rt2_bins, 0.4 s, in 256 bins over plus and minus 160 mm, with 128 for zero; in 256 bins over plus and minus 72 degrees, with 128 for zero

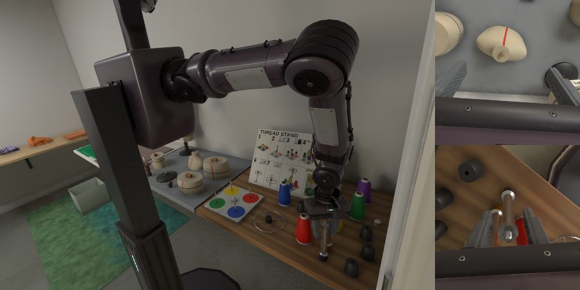R 242 -497 111, 0 0 -100, -66 75 0, 42. L 446 421 292, 0 0 -100, 0 100 0, 110. Base. Camera -304 -656 645, 64 67 -37, 68 -72 -14

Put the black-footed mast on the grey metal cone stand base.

0 128 128 128 128 128 128 244 128 128 128 128 128 128 0 128 128 128
